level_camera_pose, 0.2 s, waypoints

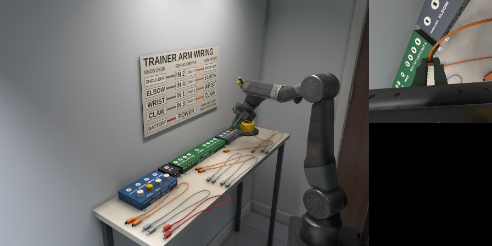R 248 527 1400, -51 85 12, 86 51 0, 11. Base. Camera 1463, 0 34 94, 100 1 0
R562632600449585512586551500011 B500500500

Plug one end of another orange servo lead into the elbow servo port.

R565632602450585517587547516006
